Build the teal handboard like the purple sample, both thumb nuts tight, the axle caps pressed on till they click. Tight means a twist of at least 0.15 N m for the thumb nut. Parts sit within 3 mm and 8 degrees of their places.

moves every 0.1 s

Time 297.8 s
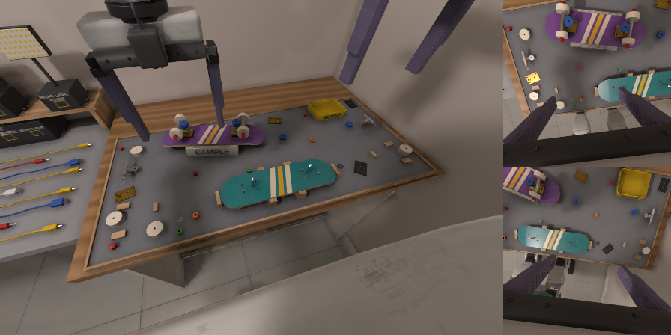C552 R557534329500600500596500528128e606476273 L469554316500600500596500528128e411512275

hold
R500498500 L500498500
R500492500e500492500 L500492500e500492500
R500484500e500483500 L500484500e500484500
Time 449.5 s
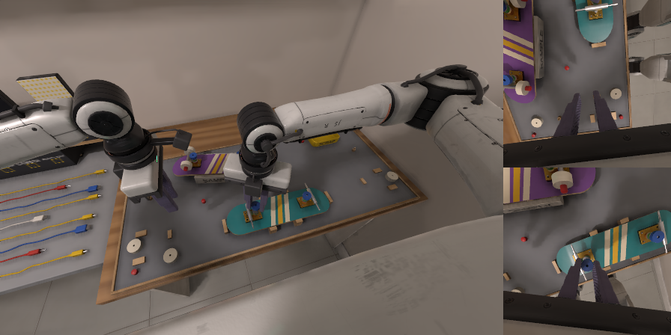C552 R504610304500600500597500476024e578538317 L452600301500600500528500404026e388536261

R499508501
R499508500
R500505500
hold
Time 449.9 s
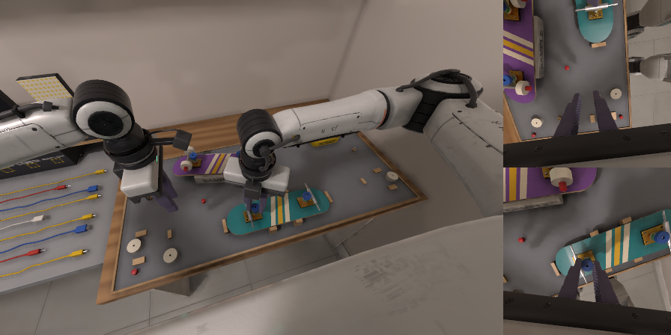C552 R504613304500600500597500476024e578540317 L452600301500600500528500404026e388536261

hold
hold
R500502500
R500503500500504500500
R500502500500524500500
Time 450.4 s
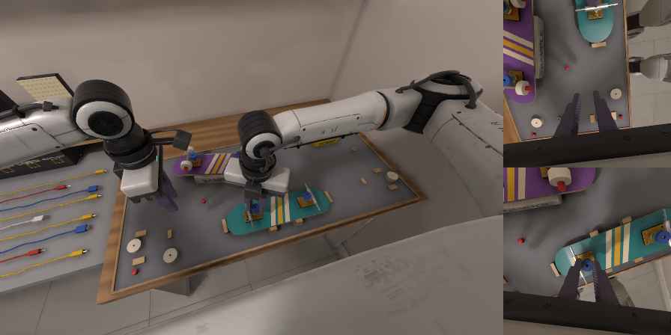C552 R504613304500600500597500474024e578540317 L452600301500600500528500404026e388536261

R500501500500546500500
R500501500500556500500
R500501500500557500500e500505499
R500501500500557500500
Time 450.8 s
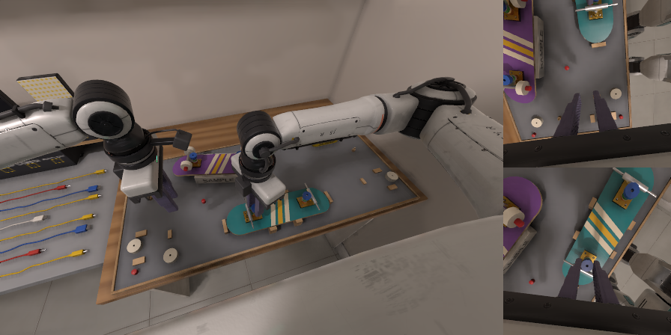C552 R504613304500600500550500414023e578543317 L452600301500600500528500404026e388536261

R500501500500558500500
R500501500500558500500
R500501500500557500500
R500501500500557500500e501505499
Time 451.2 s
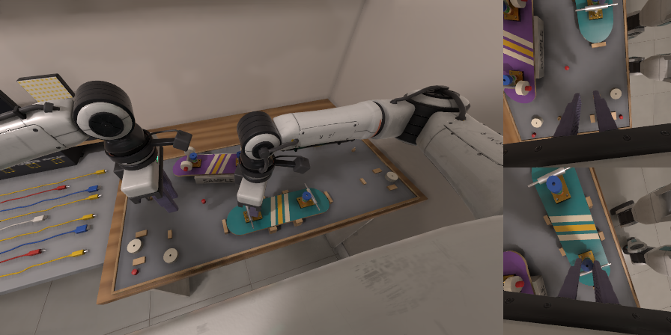C552 R504614304500600500465500406023e578546316 L452600301500600500528500404026e388536261

R500501499500558500500
R500501499500558500500
R500501499500557500500
R500501499500557500500
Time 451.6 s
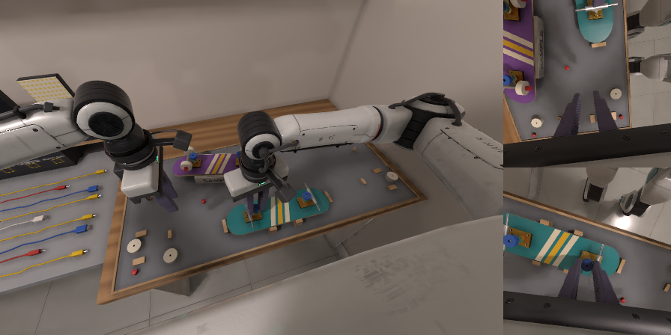C552 R504614304500600500406500467023e578549315 L452600301500600500528500404026e388536261

R500501499500557500500
R500501499500558500500e500505499
R500501499500558501500
R499501499500557501500
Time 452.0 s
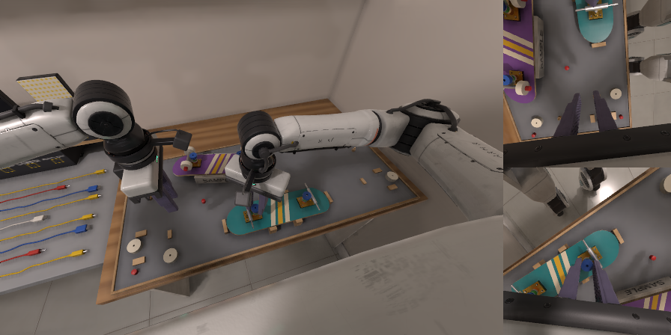C552 R504613304500600500415500552024e578552314 L452600301500600500528500404026e388536261

R499501499499553500500
R499501500499533500500
R499501500500511500500
R499501500500502500500
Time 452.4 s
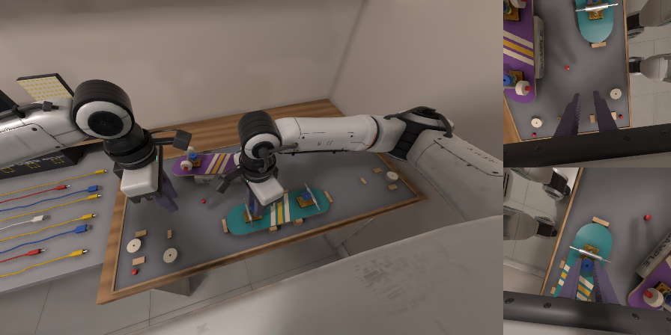C552 R504613304500600500451500587023e578555314 L452600301500600500528500404026e388536261

hold
hold
R499501500500499501515
R499501500500499501508
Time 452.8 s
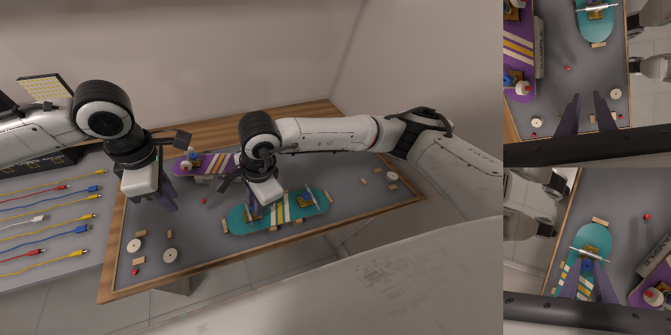C552 R504613304500600500452500588025e578555314 L452600301500600500528500404026e388536261

hold
R500500500
hold
hold
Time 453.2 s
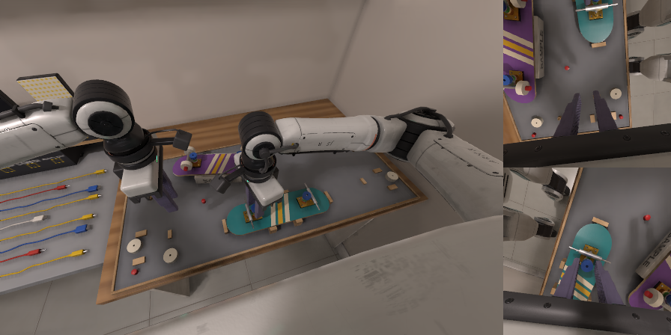C552 R504614304500600500451500587031e578555313 L452600301500600500528500404026e388536261

R500500500500496500500
R500500500500476500500
R500500500500454500500
R500500500500444500500
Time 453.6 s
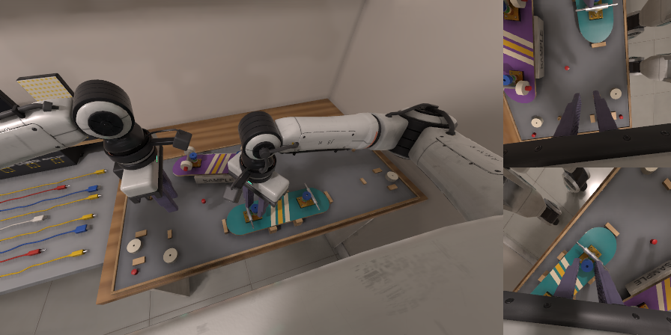C552 R504614304500600500417500556031e578553314 L452600301500600500528500404026e388536261

R500500500500442500500
R500500500501442500500
R500500500501442500500
R500500500500442500500
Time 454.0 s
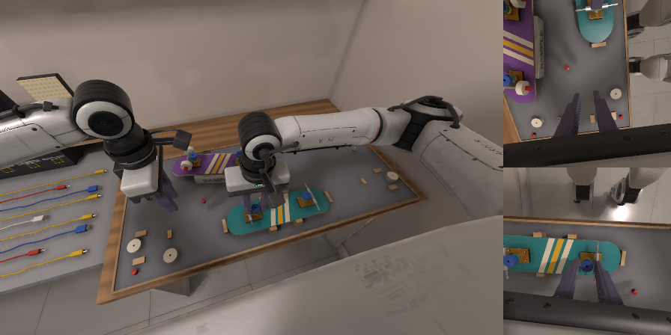C552 R504614304500600500405500470031e578550315 L452600301500600500528500404026e388536261

R500499500500442500500e501488503
R500500500500442500500
R500500500500443500500
R500500500500443500500
